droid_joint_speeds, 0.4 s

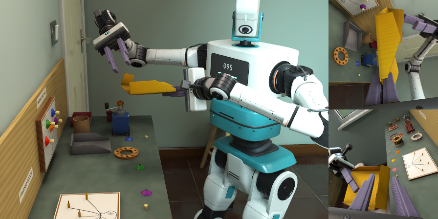R joints 82 47 -46 87 -61 79 5, 525 -121 374, 17 85 -49, 69 -46 -56, 38. L joints 73 57 -63 118 -53 42 43, 420 8 296, 9 -95 -30, -10 -30 95, 1. Torso joints 388. Base. Camera 1097 1022 657, -52 -79 -33, -84 54 2

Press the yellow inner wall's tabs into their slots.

[-0.48, 0.01, 0.11, -0.27, 0.43, 0.06, -0.34, 0.67, 0.00, 0.00, 0.00, 0.00, 0.00, 0.00, 0.00, 1.00, 0.000, 0.000, 0.000, 0.000]
